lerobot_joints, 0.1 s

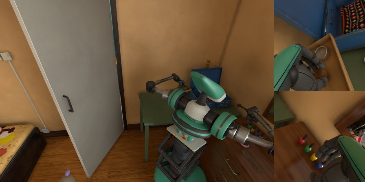R joints 111 82 -92 134 58 -73 64, 489 -267 166, 6 -1 -100, 99 -13 7, 35, tips 15 21 124, 21 71 125, 4 72 125, -13 72 121, -28 74 110. L joints 97 108 -78 119 89 -54 8, 461 446 180, 7 0 -100, -99 9 -7, 17, tips 16 -31 124, 21 -61 125, 4 -65 125, -12 -58 122, -28 -60 109. Torso joints 159. Base. Camera -808 -403 1080, 49 68 -54, 80 -60 -3
{"right_j1.pos": 110.6, "right_j2.pos": 82.2, "right_j3.pos": -91.9, "right_j4.pos": 134.1, "right_j5.pos": 58.2, "right_j6.pos": -73.0, "right_j7.pos": 63.9, "right_grip.pos": 37, "right_thumb_x.pos": 15.1, "right_thumb_y.pos": 21.4, "right_thumb_z.pos": 124.1, "right_index_x.pos": 21.2, "right_index_y.pos": 71.4, "right_index_z.pos": 125.2, "right_middle_x.pos": 4.0, "right_middle_y.pos": 72.0, "right_middle_z.pos": 125.1, "right_ring_x.pos": -12.7, "right_ring_y.pos": 72.1, "right_ring_z.pos": 121.3, "right_little_x.pos": -27.7, "right_little_y.pos": 74.1, "right_little_z.pos": 109.5, "left_j1.pos": 97.4, "left_j2.pos": 107.5, "left_j3.pos": -77.9, "left_j4.pos": 119.0, "left_j5.pos": 88.8, "left_j6.pos": -53.6, "left_j7.pos": 8.1, "left_grip.pos": 17, "left_thumb_x.pos": 15.5, "left_thumb_y.pos": -31.4, "left_thumb_z.pos": 123.6, "left_index_x.pos": 21.3, "left_index_y.pos": -61.5, "left_index_z.pos": 125.0, "left_middle_x.pos": 3.5, "left_middle_y.pos": -64.6, "left_middle_z.pos": 124.9, "left_ring_x.pos": -12.4, "left_ring_y.pos": -58.1, "left_ring_z.pos": 121.6, "left_little_x.pos": -27.6, "left_little_y.pos": -60.1, "left_little_z.pos": 108.9, "t1.pos": 159.0, "forward.pos": 0.0, "left.pos": 0.0, "turn_left.pos": 0.0}

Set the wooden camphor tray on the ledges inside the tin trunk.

{"right_j1.pos": 110.6, "right_j2.pos": 82.2, "right_j3.pos": -91.9, "right_j4.pos": 134.1, "right_j5.pos": 58.2, "right_j6.pos": -73.0, "right_j7.pos": 63.9, "right_grip.pos": 37, "right_thumb_x.pos": 15.1, "right_thumb_y.pos": 21.0, "right_thumb_z.pos": 124.5, "right_index_x.pos": 21.3, "right_index_y.pos": 71.3, "right_index_z.pos": 125.2, "right_middle_x.pos": 4.1, "right_middle_y.pos": 71.3, "right_middle_z.pos": 125.0, "right_ring_x.pos": -13.0, "right_ring_y.pos": 72.2, "right_ring_z.pos": 121.3, "right_little_x.pos": -27.8, "right_little_y.pos": 74.2, "right_little_z.pos": 109.5, "left_j1.pos": 95.8, "left_j2.pos": 104.7, "left_j3.pos": -74.3, "left_j4.pos": 126.1, "left_j5.pos": 76.8, "left_j6.pos": -59.4, "left_j7.pos": 30.7, "left_grip.pos": 2, "left_thumb_x.pos": 16.8, "left_thumb_y.pos": -48.3, "left_thumb_z.pos": 118.2, "left_index_x.pos": 20.5, "left_index_y.pos": -51.3, "left_index_z.pos": 121.7, "left_middle_x.pos": 4.1, "left_middle_y.pos": -57.1, "left_middle_z.pos": 121.8, "left_ring_x.pos": -12.4, "left_ring_y.pos": -58.0, "left_ring_z.pos": 121.6, "left_little_x.pos": -27.7, "left_little_y.pos": -60.9, "left_little_z.pos": 108.9, "t1.pos": 158.9, "forward.pos": 0.0, "left.pos": 0.0, "turn_left.pos": 0.0}
